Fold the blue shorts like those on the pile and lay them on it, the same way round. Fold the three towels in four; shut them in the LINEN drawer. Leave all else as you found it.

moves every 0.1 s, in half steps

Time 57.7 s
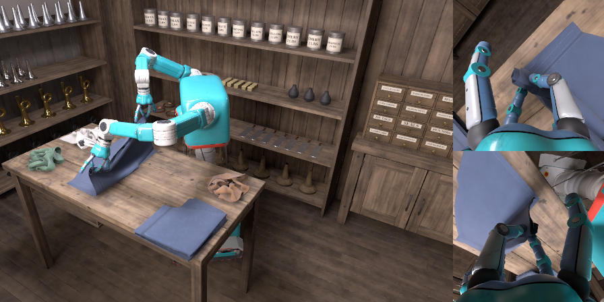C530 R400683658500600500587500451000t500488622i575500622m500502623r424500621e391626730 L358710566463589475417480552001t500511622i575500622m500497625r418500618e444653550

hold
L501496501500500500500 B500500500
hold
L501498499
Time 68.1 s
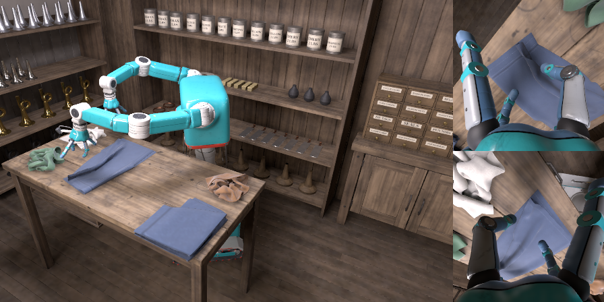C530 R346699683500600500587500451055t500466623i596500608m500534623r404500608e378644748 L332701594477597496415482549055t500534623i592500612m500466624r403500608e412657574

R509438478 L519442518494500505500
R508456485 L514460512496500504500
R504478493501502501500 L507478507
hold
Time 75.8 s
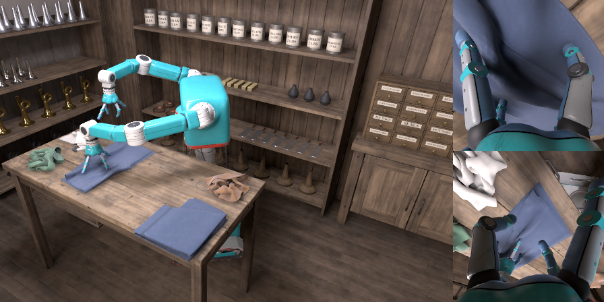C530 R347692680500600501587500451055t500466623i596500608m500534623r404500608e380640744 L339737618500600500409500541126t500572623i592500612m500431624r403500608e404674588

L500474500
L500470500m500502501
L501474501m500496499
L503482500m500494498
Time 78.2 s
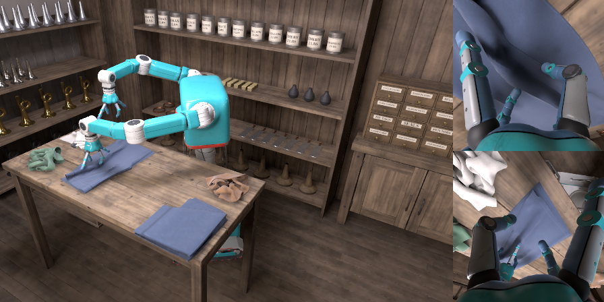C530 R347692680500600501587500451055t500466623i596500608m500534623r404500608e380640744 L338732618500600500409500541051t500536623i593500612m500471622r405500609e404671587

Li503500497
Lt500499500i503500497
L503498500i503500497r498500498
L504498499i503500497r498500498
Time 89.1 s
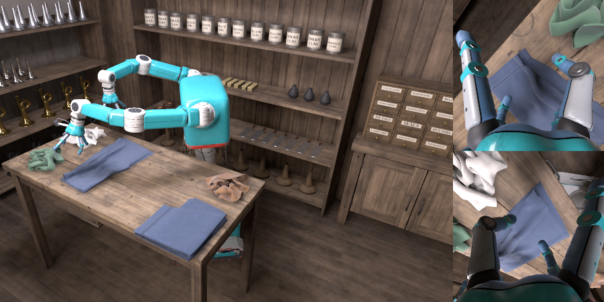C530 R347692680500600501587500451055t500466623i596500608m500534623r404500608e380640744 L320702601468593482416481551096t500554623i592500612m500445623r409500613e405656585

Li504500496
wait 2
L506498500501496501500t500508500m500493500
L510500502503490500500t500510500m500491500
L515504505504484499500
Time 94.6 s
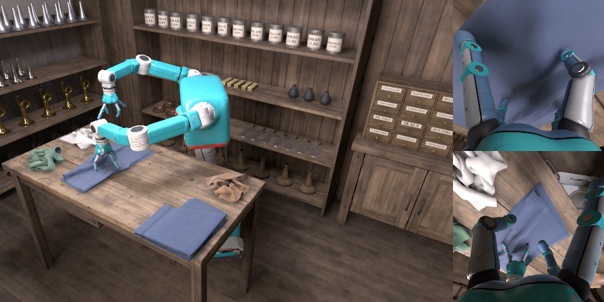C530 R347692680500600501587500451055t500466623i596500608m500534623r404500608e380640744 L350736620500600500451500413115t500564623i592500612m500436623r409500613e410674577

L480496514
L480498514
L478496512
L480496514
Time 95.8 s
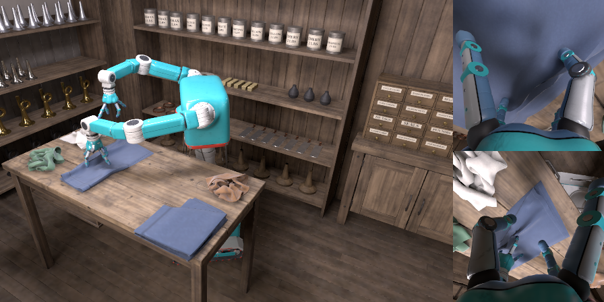C530 R347692680500600501587500451055t500466623i596500608m500534623r404500608e380640744 L336736628499600501451500413116t500565623i592500612m500436623r409500613e401675595

L478498512501500504500
L478496512501500504500t500499499
L478496515501500504500
L478496515501500504500
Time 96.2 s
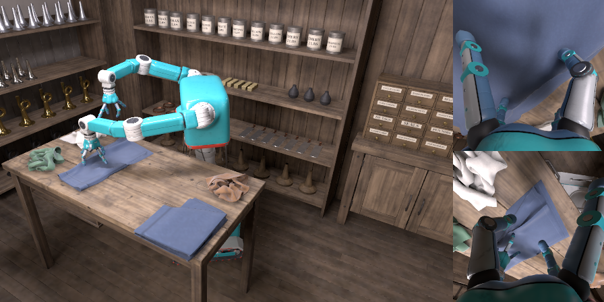C530 R347692680500600501587500451055t500466623i596500608m500534623r404500608e380640744 L331736631497600502451500413115t500564622i592500612m500436623r409500613e399675601

L478498512503500503500
L480500514503500503500
L480500514501500504500t500499501
L478498512501500504500
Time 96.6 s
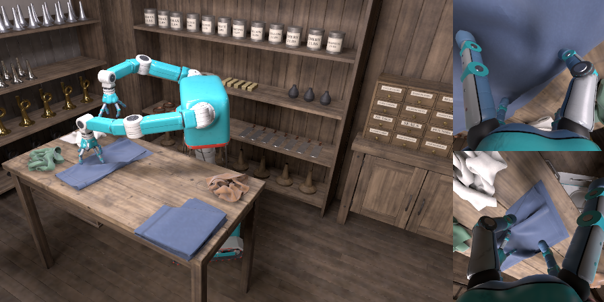C530 R347692680500600501587500451055t500466623i596500608m500534623r404500608e380640744 L326736634494600503451500413115t500564623i592500612m500436623r409500613e398675608

L481498512503500503500
L486498511503500503500
L488498508
L493496504
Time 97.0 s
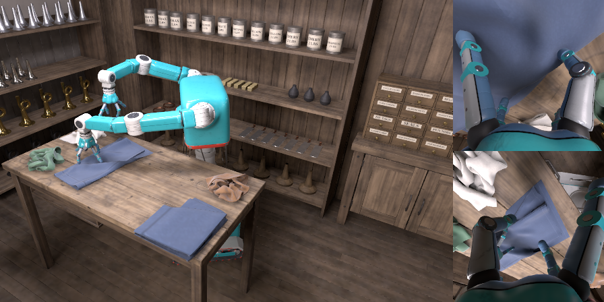C530 R347692680500600501587500451055t500466623i596500608m500534623r404500608e380640744 L322736636493600504451500413115t500564623i592500612m500436623r409500613e397675615

L497496503
Lt500501500
hold
hold
L503478500t500492500m500509500r495500496
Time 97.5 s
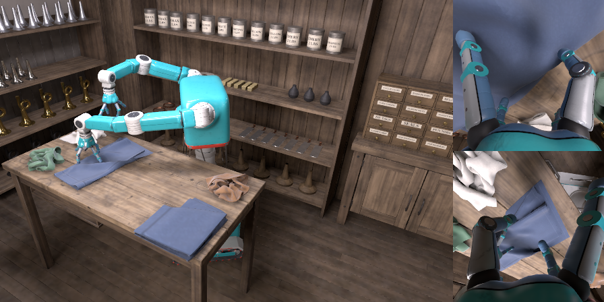C530 R347692680500600501587500451055t500466623i596500608m500534623r404500608e380640744 L322736636493600504451500413115t500564623i592500612m500436623r409500613e396675617

L506456497500500503500t500488500m500512500
L513434488498500504500t500490500m500508500
L523422475494500505500t500491501i503500497m500516501r499500499
L531420466490500507500t500480499i501500500m500531497r502500502
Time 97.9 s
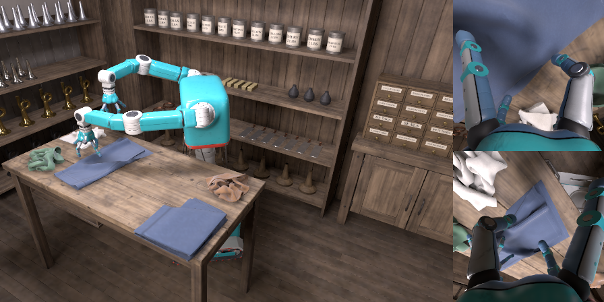C530 R347692680500600501587500451055t500466623i596500608m500534623r404500608e380640744 L324724633490599502451497413092t500553623i592500612m500447623r405500609e398669605

L537426457486500508500t500503500i504500496m500501500r499500499
L540432452484498509500t500505499
L541432450484498509500t500507499m500487500
L541430450483500511500t500502499m500492499
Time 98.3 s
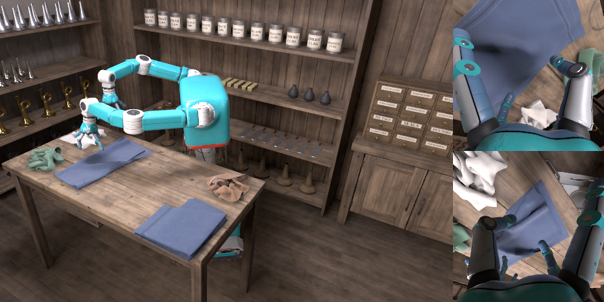C530 R347692680500600501587500451055t500466623i596500608m500534623r404500608e380640744 L332709622483598491453483413087t500552623i595500609m500451624r405500610e403659589

L543432452483500511500
L543432452484500509500m500498500
L541436453484498509500
L532446461488498508500
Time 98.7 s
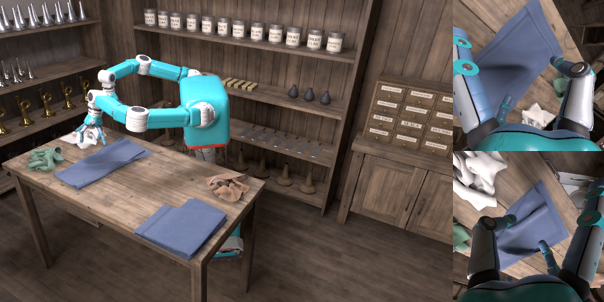C530 R347692680500600501587500451055t500466623i596500608m500534623r404500608e380640744 L341695612475594478455469416090t500552623i596500608m500448623r405500610e411651578

L523460472491500505500
L512478486494500503500
L504492496
hold
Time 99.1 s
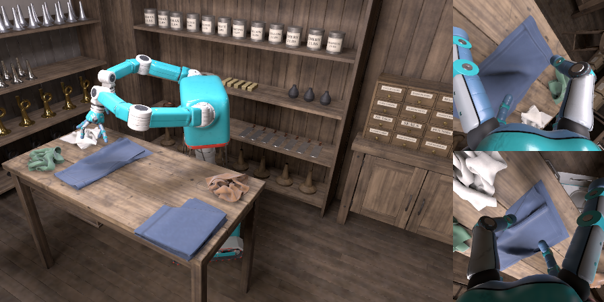C530 R347692680500600501587500451055t500466623i596500608m500534623r404500608e380640744 L344690608472593474456464418090t500552623i596500608m500448623r405500610e414648575

hold
L504498502500504497500t500495500m500504500
L506500503500510497500t500487500m500512500
L508504503500516497500m500512500
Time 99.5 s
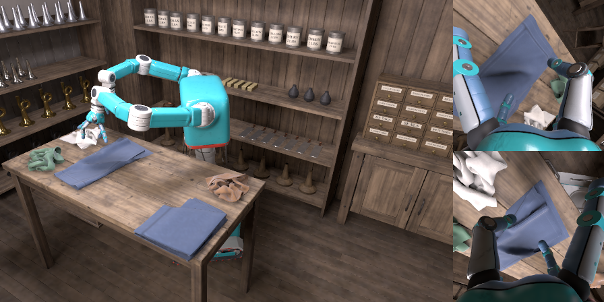C530 R347692680500600501587500451055t500466623i596500608m500534623r404500608e380640744 L344690608473593476452465420076t500544623i596500608m500454623r405500610e414648574

L511506500500522494500t500491500m500512500
L514506500499526493500t500489500m500512500
L516508502500530492500t500494500m500506500
L514510503500532492500t500492499i499500501m500511498r500500499
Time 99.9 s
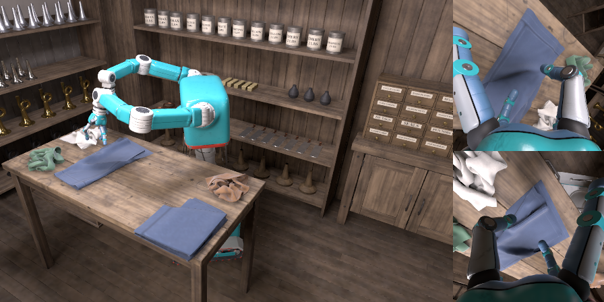C530 R347692680500600501587500451055t500466623i596500608m500534623r404500608e380640744 L347692608473595481434468432054t500533623i596500608m500466623r405500610e416649572

L514508500500532492500t500498500i501500500m500503500r499500499
L516508502500530492500t500494499i500500501m500509498
L514508503500530492500t500485495i497500503m500521492r501500500
L514510503500532492500t500497499i499500501m500504499r498500498
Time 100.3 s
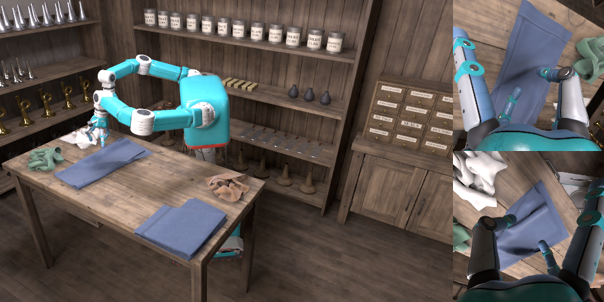C530 R347692680500600501587500451055t500466623i596500608m500534623r404500608e380640744 L349695609476596487418472449030t500523620i595500610m500480619r407500612e418651569

L516510502500532492500t500491497i498500502m500513496r499500499
L516508502499530490500t500507503i502500498m500489504r498500498
L516508502497530491500t500506503
L514510503500530492500m500489504
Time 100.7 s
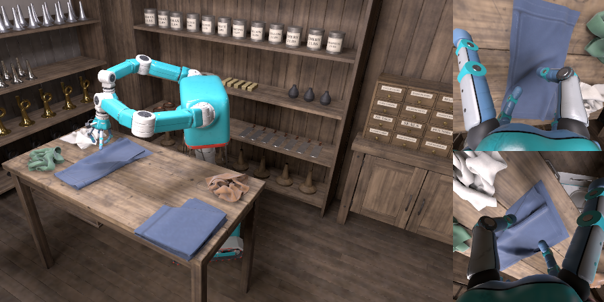C530 R347692680500600501587500451055t500466623i596500608m500534623r404500608e380640744 L353698609480598492407478470040t500527623i594500610m500474622r409500613e419652568

L516510502500530492500i503500497
L514508500500530492500i503500497
L514508503500532492500
L514508503500532492500i502500498
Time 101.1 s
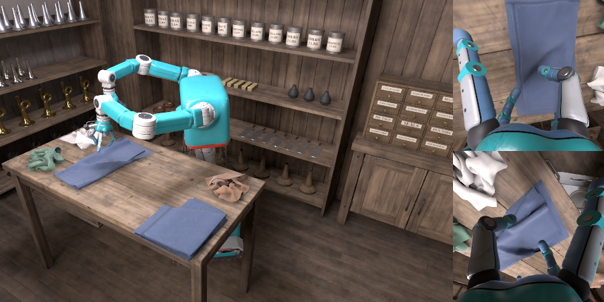C530 R347692680500600501587500451055t500466623i596500608m500534623r404500608e380640744 L355700610485599496401484493045t500529623i594500610m500471623r410500614e420654566

L516508502500530492500
L514508500499530493500
L514510503500532492500
L514510503500532492500
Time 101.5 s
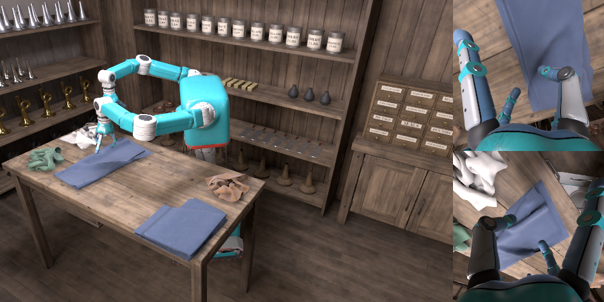C530 R347692680500600501587500451055t500466623i596500608m500534623r404500608e380640744 L358703611490600499402491516045t500529623i594500611m500471623r410500614e420655566

L514510503499530490500i502500498
L514508503499530490500
L514508503500530492500
L513508502500528494500i502500498
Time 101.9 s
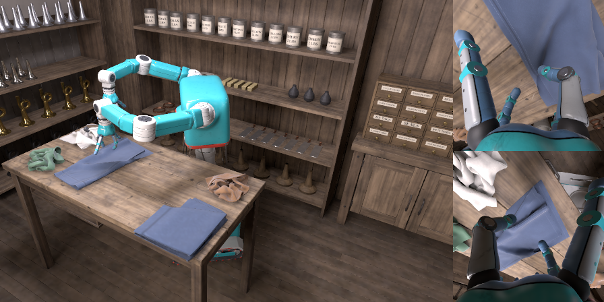C530 R347692680500600501587500451055t500466623i596500608m500534623r404500608e380640744 L361705611497600500408497538045t500529623i593500612m500471623r410500614e420656566

L513506502500524494500
L510504502500518494500
L507502502499512496500i502500498
L504500502499506499500
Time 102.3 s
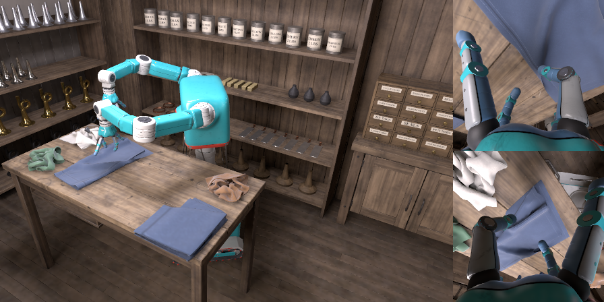C530 R347692680500600501587500451055t500466623i596500608m500534623r404500608e380640744 L363707611500600500413500549045t500529623i592500613m500471623r410500614e420657566

Li504500496
hold
hold
L503508500500502500500
L503520503500506500500
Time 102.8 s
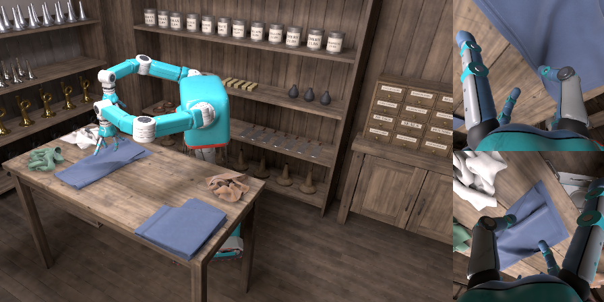C530 R347692680500600501587500451055t500466623i596500608m500534623r404500608e380640744 L363708611500600500413500550045t500529623i592500612m500471623r410500614e419658566

L505532506500510500500
L504538507500510500500
L504544507500510500500e500516500
Re500500500 L504546507501510501500
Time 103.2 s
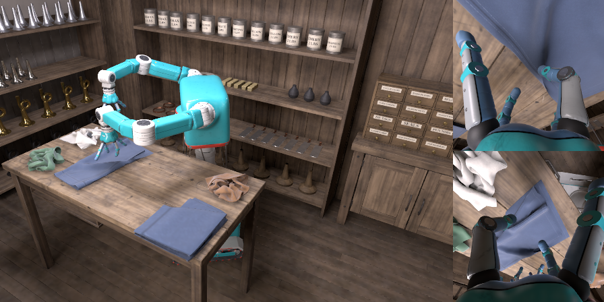C530 R347692680500600501587500451055t500466623i596500608m500534623r404500608e380639744 L363716613501600500417501556045t500529623i592500612m500471623r410500614e419661566

L505546506501510501500e497522500
L506548503500508500500e496524501
L500538503e497516503
L503542503
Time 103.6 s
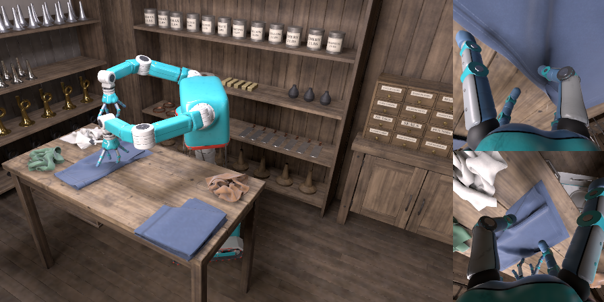C530 R347692680500600500587500451055t500466623i596500608m500534623r404500608e380640744 L364727614500600500420500560045t500529623i592500612m500471623r410500614e419666566

L503536500500500500500
L501526499
L501512499
hold
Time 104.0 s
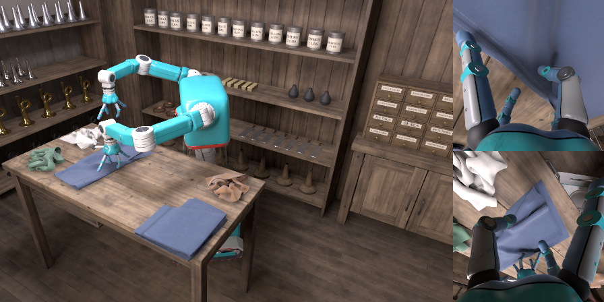C530 R347692680500600501587500451055t500466623i596500608m500534623r404500608e380640744 L364733614500600500420500560045t500529623i592500612m500471623r410500614e418669566

hold
L501496501
hold
L499492499
L493486493
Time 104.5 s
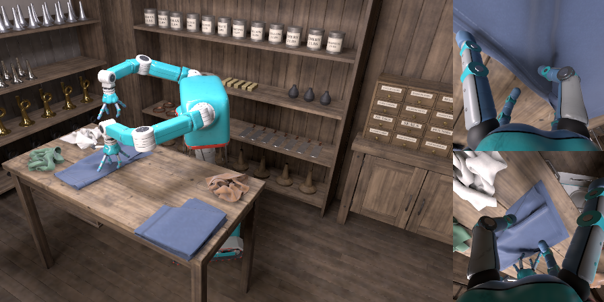C530 R347692680500600501587500451055t500466623i596500608m500534623r404500608e380640744 L364733613500600500420500560045t500529623i592500612m500471623r410500614e418669566

L488484484
L484488480
L481496477499502501500
L481504477
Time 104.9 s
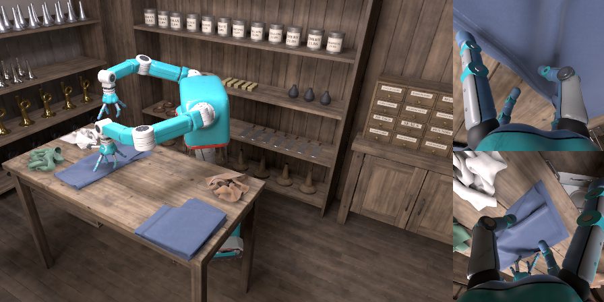C530 R347692680500600501587500451055t500466623i596500608m500534623r404500608e380640744 L360731609500600500421500561045t500529623i592500612m500471623r410500614e418668567

L485514481
L491522487
L496520493
L497514497500500500500
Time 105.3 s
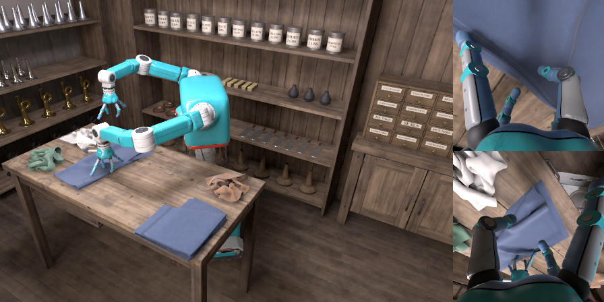C530 R347692680500600501587500451055t500466623i596500608m500534623r404500608e380640744 L357735606500600500421500561045t500529623i592500612m500471623r410500614e418671567

L499506499
hold
hold
hold
L504498499
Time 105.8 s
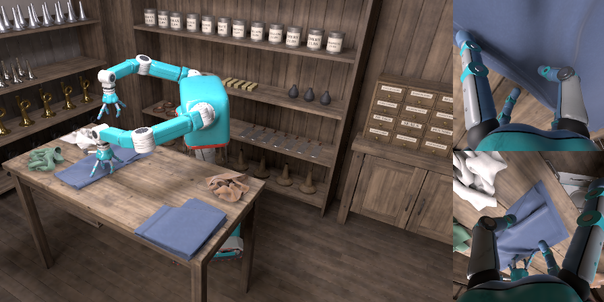C530 R347692680500600501587500451055t500466623i596500608m500534623r404500608e380640744 L357736606500600500421500561045t500529623i592500612m500471623r410500614e418671568

L509498497
L513498493
L517498492
L517498492
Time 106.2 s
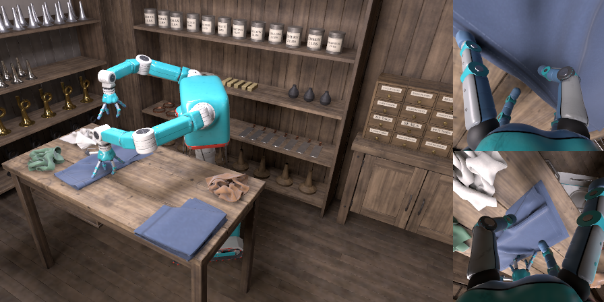C530 R347692680500600501587500451055t500466623i596500608m500534623r404500608e380640744 L359737605500600500421500561045t500529623i592500612m500471623r410500614e419671566

L516496491
L516496491
L517498492
L517498492500498500500
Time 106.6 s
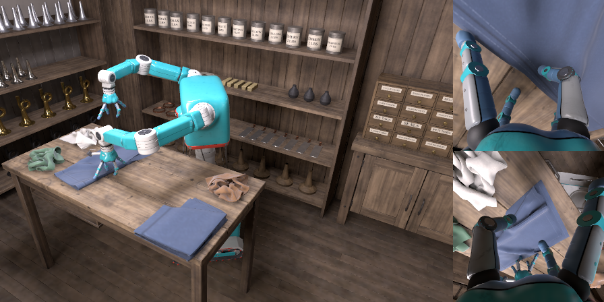C530 R347692680500600501587500451055t500466623i596500608m500534623r404500608e380640744 L363737603500600500421500561045t500529623i592500612m500471623r410500614e422670563

L517498492
L514498492
L510498496
L506496497
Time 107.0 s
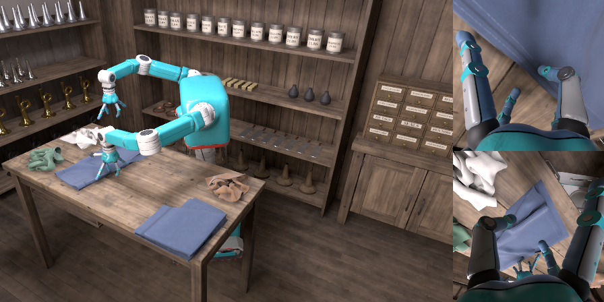C530 R347692680500600501587500451055t500466623i596500608m500534623r404500608e380640744 L365737601500600500420500560045t500529623i592500612m500471623r410500614e424670561

hold
hold
L501498501
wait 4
Lt500499499
L503500500
L503502500
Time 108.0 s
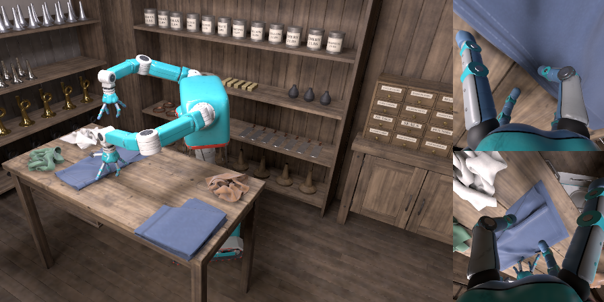C530 R347692680500600501587500451055t500466623i596500608m500534623r404500608e380640744 L365737601500600500420500560045t500529623i592500612m500471623r410500614e424670561

L503502500
L501502501
L501502501
L501502499t500500501
hold
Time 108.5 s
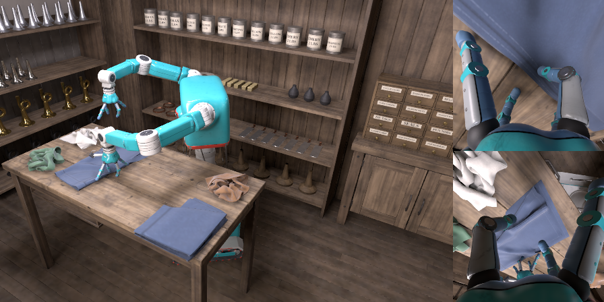C530 R347692680500600501587500451055t500466623i596500608m500534623r404500608e380640744 L365738601499600500420499560044t500528623i592500612m500471623r410500614e424671561

Lt500501501
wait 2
L504502499
L509500497t500502501
L514500495
L520502492
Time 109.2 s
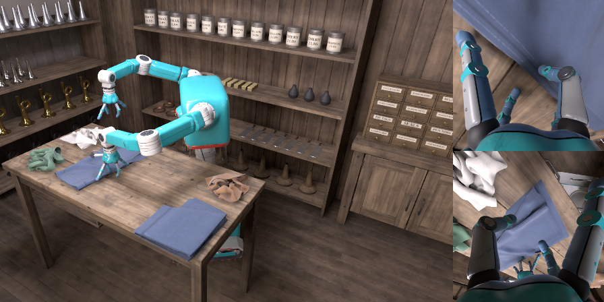C530 R347692680500600501587500451055t500466623i596500608m500534623r404500608e380640744 L366737601499600500420499560046t500531624i592500612m500471623r410500614e425670560

L523502489
L527502488t500498500
L530502488
L532502487t500496499
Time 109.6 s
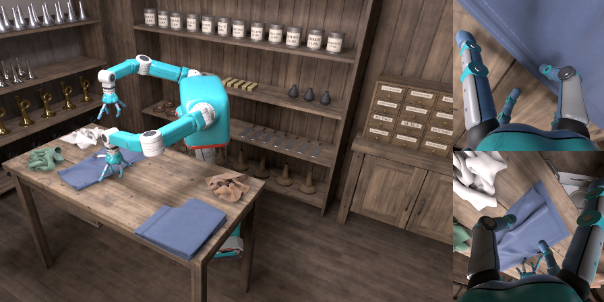C530 R347692680500600501587500451055t500466623i596500608m500534623r404500608e380640744 L370737599499600500420499560048t500532624i592500612m500471623r410500614e429669557

L532502487
L532502487t500495499
L530500485
L529500487t500496499
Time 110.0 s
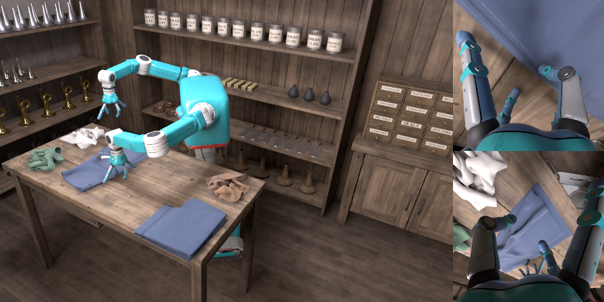C530 R347692680500600501587500451055t500466623i596500608m500534623r404500608e380640744 L376737596499600500420499560046t500530624i592500612m500471623r410500614e434668554

L530502488
L530500488
L532500487t500497499
L530502485
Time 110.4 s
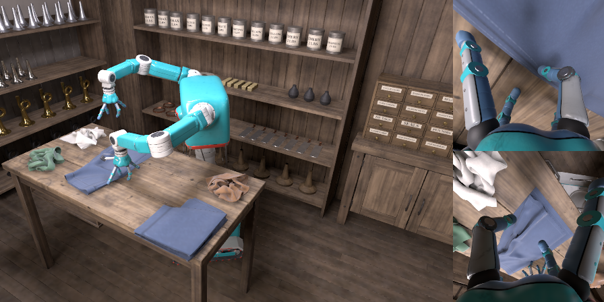C530 R347692680500600501587500451055t500466623i596500608m500534623r404500608e380640744 L382738594499600500420499560045t500529623i592500612m500471623r410500614e439667551

L529502487
L529500487
L527500488
L526500489
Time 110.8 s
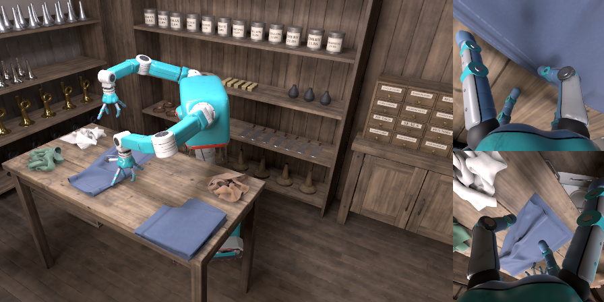C530 R347692680500600501587500451055t500466623i596500608m500534623r404500608e380640744 L387738591499600500420499560044t500529623i592500612m500471623r410500614e444665549

L522500491t500498500
L517502492
L511502495
Lt500498500
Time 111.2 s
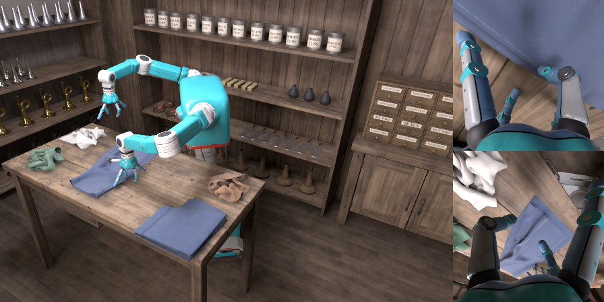C530 R347692680500600501587500451055t500466623i596500608m500534623r404500608e380640744 L390738590499600500420499560045t500529623i592500612m500471623r410500614e447665548

hold
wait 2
R501498501500504500500t500492500m500508500
R501498504500510500500t500490500m500510500
R500500508500516500500
